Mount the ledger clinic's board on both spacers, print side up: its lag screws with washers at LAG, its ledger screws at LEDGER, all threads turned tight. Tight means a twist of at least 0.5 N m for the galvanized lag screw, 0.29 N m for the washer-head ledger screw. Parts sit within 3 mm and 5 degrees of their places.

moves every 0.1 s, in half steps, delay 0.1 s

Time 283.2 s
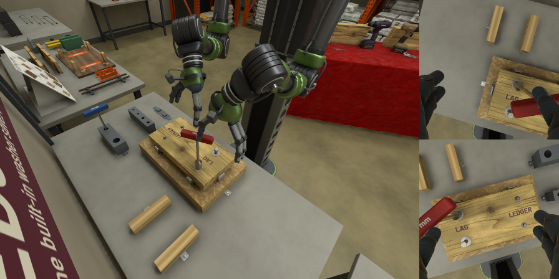C547 R475600377472595488442493581124t500427644i512568647m488568646e505583472 L506600338488595472417506556119t500569646i512432647m488432647e577584403

R495524409t500502501 L506526595
R504546435 L498548569
R499552479 L504552527
R490538521 L514538486
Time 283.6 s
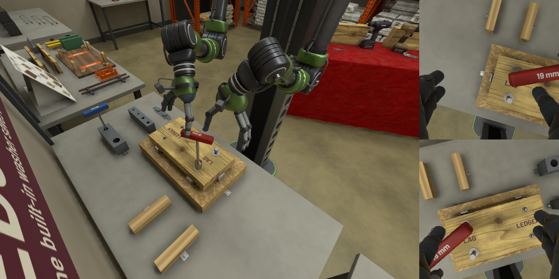C547 R471603365472595489442493581120t500430645i512568647m488568646e501579462 L509603350489595472417507556119t500569645i512432647m488432647e584586412

R488520548 L513518459
R495506561 L508506445
R509502564 L492500441
R528504565 L474498436
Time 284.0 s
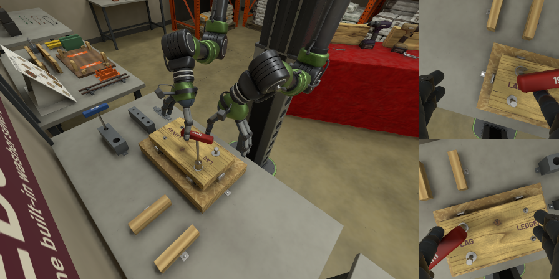C547 R469607368472595488443494582124t500426644i512568647m488568646e502581467 L511608347489596473418506557123t500572644i512432647m488432647e584586412

R547504560t500508503 L455498443t500495502
R563504547t500510503 L440496453t500494503
R573506529t500510503 L428498469
R576508509 L424496491
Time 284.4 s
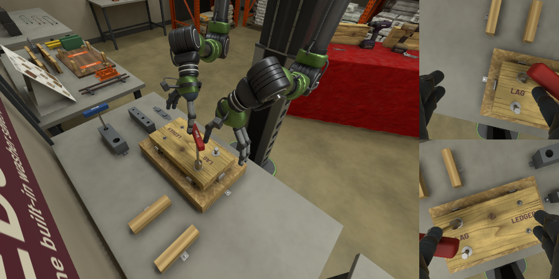C547 R473606376471595488446494584121t500430645i512568647m488568646e505583474 L508608340488596474420506560115t500564647i512432647m488432647e579585405

R576508490 L429496516t500510498
R561502468t500495499 L442496538t500511497
R544498465t500494498 L461498543t500510497
R527498473t500492498 L476498535t500510496
